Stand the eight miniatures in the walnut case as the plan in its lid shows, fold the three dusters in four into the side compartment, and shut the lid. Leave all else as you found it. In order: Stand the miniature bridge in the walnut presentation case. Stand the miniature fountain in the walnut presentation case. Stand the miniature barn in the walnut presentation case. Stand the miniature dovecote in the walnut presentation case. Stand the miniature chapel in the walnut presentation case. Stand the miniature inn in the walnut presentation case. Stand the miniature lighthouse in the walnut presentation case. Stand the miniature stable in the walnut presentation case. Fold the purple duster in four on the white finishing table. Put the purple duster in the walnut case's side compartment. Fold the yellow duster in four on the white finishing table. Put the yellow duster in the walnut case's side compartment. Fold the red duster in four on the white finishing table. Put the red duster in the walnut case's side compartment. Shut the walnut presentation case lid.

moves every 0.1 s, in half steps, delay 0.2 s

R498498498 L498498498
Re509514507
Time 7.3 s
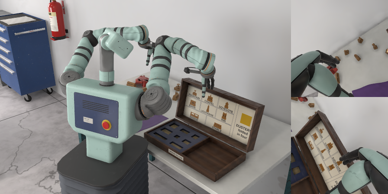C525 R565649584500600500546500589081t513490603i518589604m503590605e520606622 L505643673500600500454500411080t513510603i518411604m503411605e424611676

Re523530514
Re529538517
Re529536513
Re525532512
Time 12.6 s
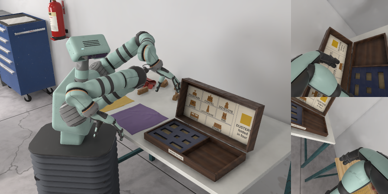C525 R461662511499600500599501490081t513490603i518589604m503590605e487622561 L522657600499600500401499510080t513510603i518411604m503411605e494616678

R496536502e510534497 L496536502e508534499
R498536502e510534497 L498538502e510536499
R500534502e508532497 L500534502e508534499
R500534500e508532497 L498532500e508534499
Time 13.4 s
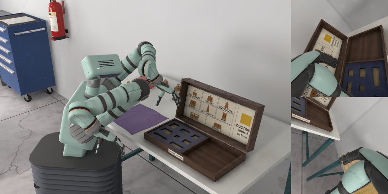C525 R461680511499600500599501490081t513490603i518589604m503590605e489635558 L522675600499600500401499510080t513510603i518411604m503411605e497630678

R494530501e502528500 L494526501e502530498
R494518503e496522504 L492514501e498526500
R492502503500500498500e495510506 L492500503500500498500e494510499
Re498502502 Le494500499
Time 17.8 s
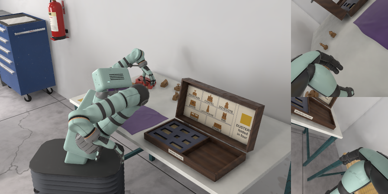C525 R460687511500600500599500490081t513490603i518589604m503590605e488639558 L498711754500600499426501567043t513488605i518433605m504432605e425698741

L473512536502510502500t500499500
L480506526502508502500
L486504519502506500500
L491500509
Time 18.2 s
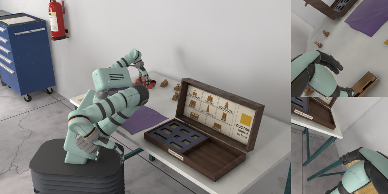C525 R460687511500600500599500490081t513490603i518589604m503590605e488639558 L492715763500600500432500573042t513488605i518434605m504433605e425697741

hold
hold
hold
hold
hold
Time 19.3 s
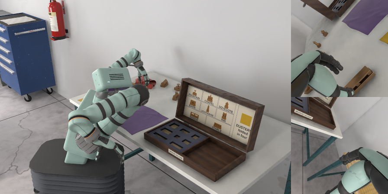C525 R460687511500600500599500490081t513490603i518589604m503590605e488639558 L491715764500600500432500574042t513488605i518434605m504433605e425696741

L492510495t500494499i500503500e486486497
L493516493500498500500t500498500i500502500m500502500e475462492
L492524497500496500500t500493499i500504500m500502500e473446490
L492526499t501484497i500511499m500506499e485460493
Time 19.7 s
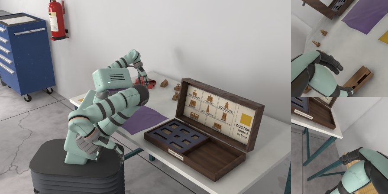C525 R460687511500600500599500490081t513490603i518589604m503590605e488639558 L491717764499600500432499573037t513485604i518436605m504434605e422692740

L496522500t500500501i500500501m500501500e494480495
L500514498t500496500i500503500m500503500e500492500
L502508496t499508502i500496501m500500501
Lt500505500i500498500
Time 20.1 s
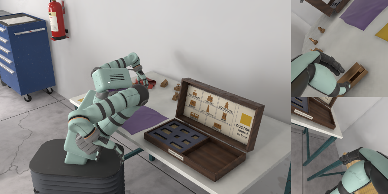C525 R460687511500600500599500490081t513490603i518589604m503590605e488639558 L490723764499600500431499572028t513479604i518440605m504437605e419686739

L498498498
hold
Lt500501500
hold
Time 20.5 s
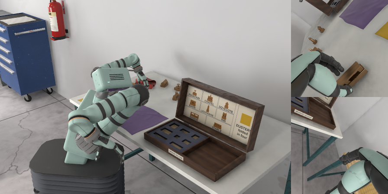C525 R460687511500600500599500490081t513490603i518589604m503590605e488639558 L491724764499600500431499572034t513484604i518438605m504437605e419686739

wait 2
Lt500497500i500503500m500503500
Lt500495500i500505500m500505500
Lt500495500i500505500m500506500
Lt500496500i500506500m500506500
Lt500496500i500505500m500506500
Lt500496500i500506500m500506500
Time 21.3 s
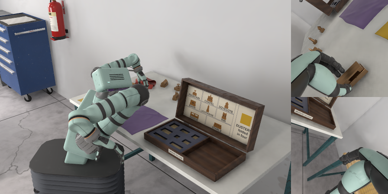C525 R460687511500600500599500490081t513490603i518589604m503590605e488639558 L491724764499600500431499572023t513479604i518443605m504443606e419686739

Lt500496500i500506500m500506500
Lt500496500i500506500m500501500
Lt500496500i500501499m500499499
Lt500497499i500503499m500503499
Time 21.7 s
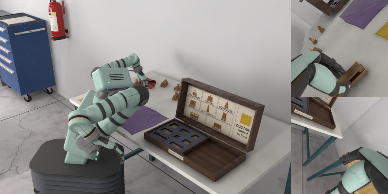C525 R460687511500600500599500490081t513490603i518589604m503590605e488639558 L491724764499600500431500572014t513475605i518449606m504449606e419686739

Lt500492497i500507497m500505498
Lt501487495i499512496m500508498
Lt501485495i499512496
hold
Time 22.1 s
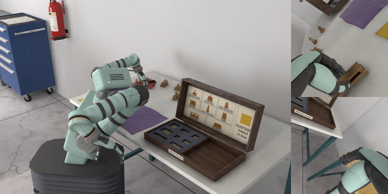C525 R460687511500600500599500490081t513490603i518589604m503590605e488639558 L491724764499600500431499572011t513474604i518450605m504450605e419686739

hold
hold
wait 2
L498486498
L501474494e506508503
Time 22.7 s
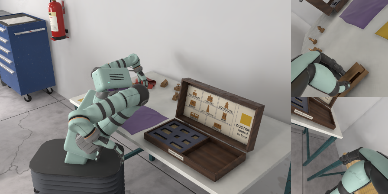C525 R460687511500600500599500490081t513490603i518589604m503590605e488639558 L491724764499600500431500572011t513474604i517451605m504450606e419686739

L503462486498500498500e508514505
L510456479e508510503
L523456464e514500505
L539460449500498500500
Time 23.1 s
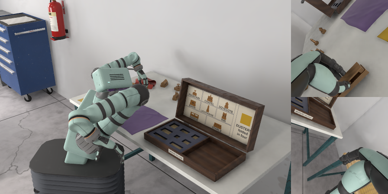C525 R460686512500600500599500490081t513490603i518589604m503590605e488639558 L491719762500600499430501572011t513474604i517451605m504450606e420688739

L543462442500494500500
L544462436500488498500
L540460431500482498500
L536460431500478500500
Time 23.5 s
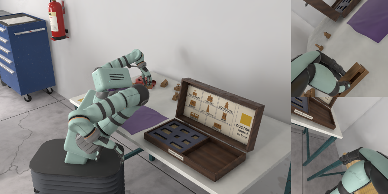C525 R460687511500600500599500490081t513490603i518589604m503590605e488639558 L500711751500600500428500570011t513474604i517451605m504450606e422686740

L536458431498476500500e510486501
L534458429498474498500e514488503
L531460426500474498500e512484501
L523462424500476498500e514480501
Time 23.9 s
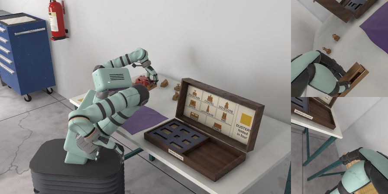C525 R460687511500600500599500490081t513490603i518589604m503590605e488639558 L509703736500600500417500556011t513474604i517451605m504450606e424682740

L515468419498476500500
L509470419498478498500
L506472416500480498500
L504472416500478500500
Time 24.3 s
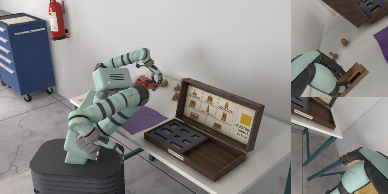C525 R460687511500600500599500490081t513490603i518589604m503590605e488639558 L514697720500600500408500540011t513474604i517451605m504450606e426677740

L504474416498478500500e536478503
L502474416498480498500e546480504
L502474416498480498500e556476501
L502476414498480500500e574476501
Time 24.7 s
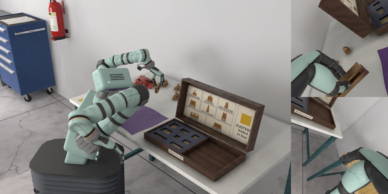C525 R460687511500600500599500490081t513490603i518589604m503590605e488639558 L515692701500600501403500524011t513474604i517451605m504450606e433672740

L504480414498480500500e592482500
L504484414498480500500e613490496
L504490414498480500500e634502486
L504494414500482500500
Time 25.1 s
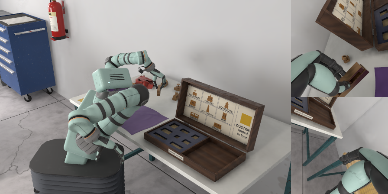C525 R460687511500600500599500490081t513490603i518589604m503590605e488639558 L517688683501600501400500509011t513474604i517451605m504450606e452668740

L504498412500482500500
L504500412498482500500
L502500412498482500500
L500502412500482500500
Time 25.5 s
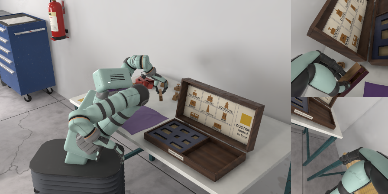C525 R460687511500600500599500490081t513490603i518589604m503590605e488639558 L518689664500600500400500495011t513474604i517451605m504450606e482668730

L498508413500480500500e562446415
L496514415500476498500e540432413
L491518419498472498500e524426408
L489524421498468500500i500509497m500506497e513426401
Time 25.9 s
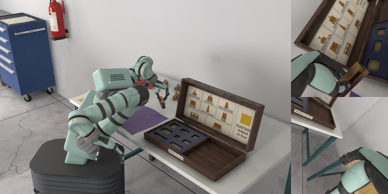C525 R460687511500600500599500490081t513490603i518589604m503590605e488639558 L519691645500600501402500481011t513474604i517451605m504450606e497656711

L487528423498466500500e504430392
L487530425498466500500e504446388
L488528427496468500500e492452389
L488528433496470500500e474450391
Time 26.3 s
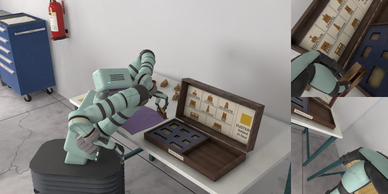C525 R460687511500600500599500490081t513490603i518589604m503590605e488639558 L517698628500600502409501458011t513474604i518451605m503450605e498641687

L489528445498474500500e467458401
L490528457498480500500e471472417
L495530471496488500500e483490442
L497530486496494500500e491498463
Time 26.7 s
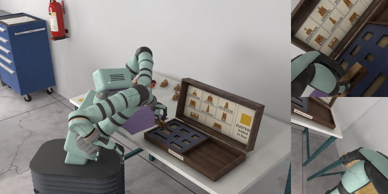C525 R460687511500600500599500490081t513490603i518589604m503590605e488639558 L515705614500600502421502439011t513474604i518451605m503450605e491631665

L496524496498496500500e498502476
L496514498e499502484
L496506500e501502492
hold
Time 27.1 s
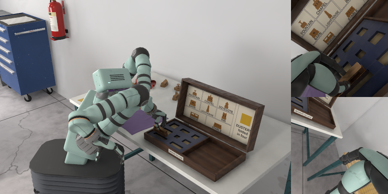C525 R460687511500600500599500490081t513490603i518589604m503590605e488639558 L514712611501600501424501435011t513474604i518451605m503450605e489630658

hold
L498494502
hold
hold
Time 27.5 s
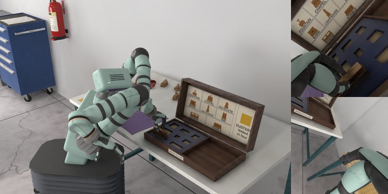C525 R460687511500600500599500490081t513490603i518589604m503590605e488639558 L514713611501600501424501435011t513474604i518451605m503450605e489630658

hold
hold
L496496504
hold
hold
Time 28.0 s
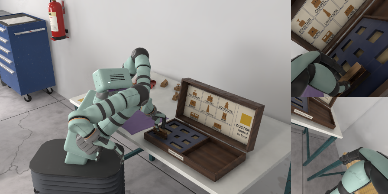C525 R460687511500600500599500490081t513490603i518589604m503590605e488639558 L514713611501600501424501435011t513474604i518451605m503450605e489630658

hold
L500498502
L500500504498500502500
L500502504
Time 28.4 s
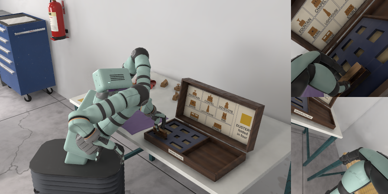C525 R460687511500600500599500490081t513490603i518589604m503590605e488639558 L514713611501600501424501435011t513474604i518451605m503450605e489630658

L500504504
L500504504
L500502504498502500500
hold
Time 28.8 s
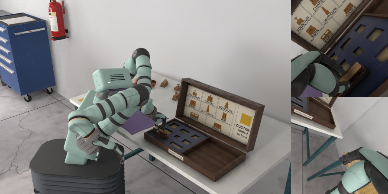C525 R460687511500600500599500490081t513490603i518589604m503590605e488639558 L514715611500600500424500435011t513474604i518451605m503450605e490631659

hold
hold
L498496502
L498500502
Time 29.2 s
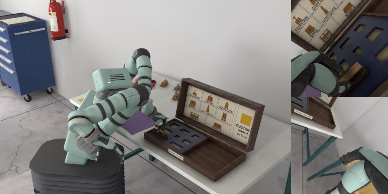C525 R460687511500600500599500490081t513490603i518589604m503590605e488639558 L514715612500600499423499436011t513474604i518451605m503450605e491632659

L498502502
L498502502e501502492
L498502502e499500492
L498500502
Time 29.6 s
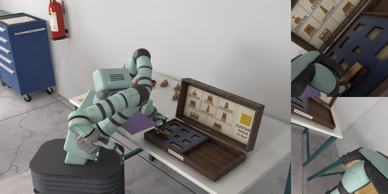C525 R460687511500600500599500490081t513490603i518589604m503590605e488639558 L515717612500600499423499436011t513474604i518451605m503450605e491632658

L498500502
L498502502
hold
hold
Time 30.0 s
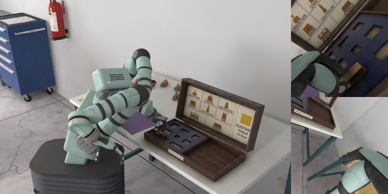C525 R460687511500600500599500490081t513490603i518589604m503590605e488639558 L514718612500600499423499436011t513474604i518451605m503451605e491632658

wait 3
L498498502t501492498i499505498m500503498
Lt501500500i500501500m500501500
Lt500501500i500499500m500499500
Lt500502500i500498500m500498500
Lt500502500i500498500m500498500
Lt500502500i500497500m500497500
Lt500507500i500491500m500491500
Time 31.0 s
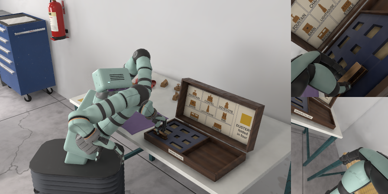C525 R460687511500600500599500490081t513490603i518589604m503590605e488639558 L514718612500600499423499436016t513477604i518449606m503448605e491632658

Lt500505500
hold
hold
hold
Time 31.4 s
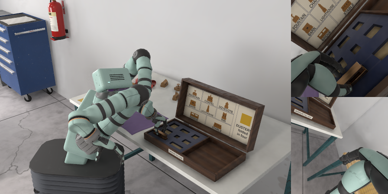C525 R460687511500600500599500490081t513490603i518589604m503590605e488639558 L514718612500600499423499436029t513482604i518440606m503440605e491632658

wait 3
L498484502t500501500i500499500m500499500
L498470502500502500500t500502500i500497500m500497500
L499456508502504498500t500503500
L500446518502508498500t500502500
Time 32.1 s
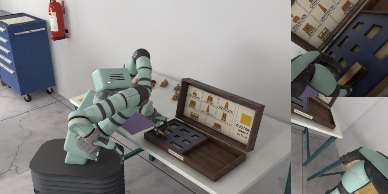C525 R460687511500600500599500490081t513490603i518589604m503590605e488639558 L514716612500600499423499436031t513483604i518439606m503439605e490631659

L504444541500516500500t500503500i500498500m500498500
L508448565500524500500i500498500m500498500
L509452577500526500500t500503500i500497500m500497500e513524626
L511454581500526500500e522550633
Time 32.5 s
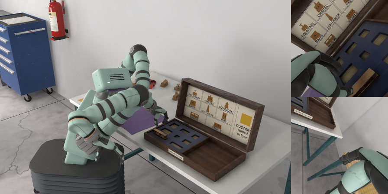C525 R460687511500600500599500490081t513490603i518589604m503590605e488639558 L515705618500600500417500444036t513485604i518436606m503436605e486628674

L513454581502526500500t500503500i500497500m500497500e514560630
L511456581502526500500e497560620
L507460583502524500500t500503500i500497500m500498500e486562611
L502466585502520500500m500498500e475566602
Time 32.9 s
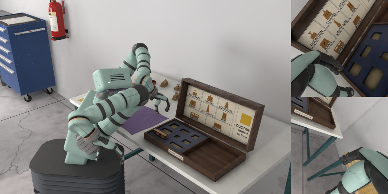C525 R460687511500600500599500490081t513490603i518589604m503590605e488639558 L518696635500600499408500462042t513488604i518433606m503433605e488639703

L498476588502514500500t500502500i500498500m500498500e462562591
L496486590502510500500t500502500i500498500m500498500e452560582
L494488590502506500500t500502500m500498500e449562574
L492490590502506500500t500502500i500498500m500498500
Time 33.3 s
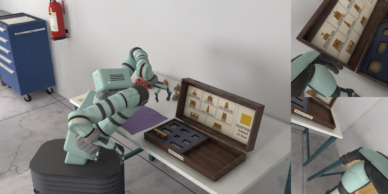C525 R460687511500600500599500490081t513490603i518589604m503590605e488639558 L519690654500600500403500475047t513491604i518431606m503431605e479653724

L492492590t500502500m500498500
L494492590500504500500t500502500i500498500m500498500
L500496590500502500500t500502500
L504502589502498500500t500502500i500498500m501498500
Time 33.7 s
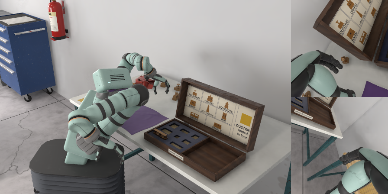C525 R460687511500600500599500490081t513490603i518589604m503590605e488639558 L518688674501600500402500479051t513493604i518429606m503429605e464667737

L510506587502494500500
L514508588502490500500
L516510588502490500500t500501500m500499500
L516510586502490500500t500501500i499499500
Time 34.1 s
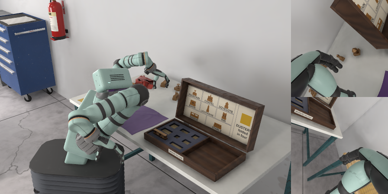C525 R460687511500600500599500490081t513490603i518589604m503590605e488639558 L520689694500600499403500477055t512494604i518427606m504427605e452677742

L516510586502488500500e475526506
L516512586502488500500t500502500i500498500m500499500e482524504
L516512586500490498500e484522503
L518510586500490498500m500498500e488516501
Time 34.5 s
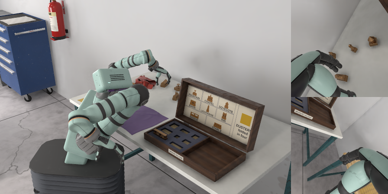C525 R460687511500600500599500490081t513490603i518589604m503590605e488639558 L523693714500600500405500470056t512495604i517426606m504426605e445683743

L521512584502490498500m500499500e498510500
L527514583502490500500m500499500e506504501
L533516577502488498500e510498501
L540520574502488498500e520492500
